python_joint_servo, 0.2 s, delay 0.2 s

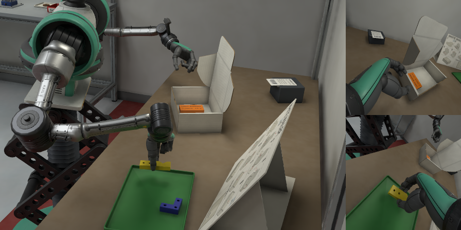R joints -18 56 32 109 98 -99 -80, 315 -398 67, -2 -2 -100, 5 100 -2, 23, tips 15 26 124, 24 64 125, 7 64 125, -10 40 59, -21 39 53. L joints -6 61 9 117 104 -49 19, 441 215 140, -11 -82 -57, -99 12 3, 35, tips 15 -22 124, 24 -72 126, 6 -72 126, -10 -40 67, -21 -39 60. Torso joints 240. Base. Camera 294 -1463 748, 6 90 -44, 100 -5 4
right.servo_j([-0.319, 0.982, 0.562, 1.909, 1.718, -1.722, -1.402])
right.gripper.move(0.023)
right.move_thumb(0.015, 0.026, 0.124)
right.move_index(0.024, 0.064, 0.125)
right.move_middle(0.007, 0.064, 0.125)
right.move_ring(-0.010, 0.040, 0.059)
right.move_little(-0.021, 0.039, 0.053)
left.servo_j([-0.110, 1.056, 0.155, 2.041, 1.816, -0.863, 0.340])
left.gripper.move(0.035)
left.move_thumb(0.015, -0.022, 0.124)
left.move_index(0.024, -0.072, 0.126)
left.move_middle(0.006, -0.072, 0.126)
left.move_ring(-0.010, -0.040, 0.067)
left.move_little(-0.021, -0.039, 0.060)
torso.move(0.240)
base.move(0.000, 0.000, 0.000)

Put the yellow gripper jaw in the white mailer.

right.servo_j([-0.314, 0.988, 0.573, 1.914, 1.730, -1.736, -1.389])
right.gripper.move(0.008)
right.move_thumb(0.017, 0.045, 0.118)
right.move_index(0.022, 0.054, 0.122)
right.move_middle(0.006, 0.054, 0.121)
right.move_ring(-0.010, 0.041, 0.056)
right.move_little(-0.021, 0.040, 0.051)
left.move_middle(0.007, -0.072, 0.125)
left.move_ring(-0.010, -0.040, 0.066)
left.move_little(-0.021, -0.039, 0.059)
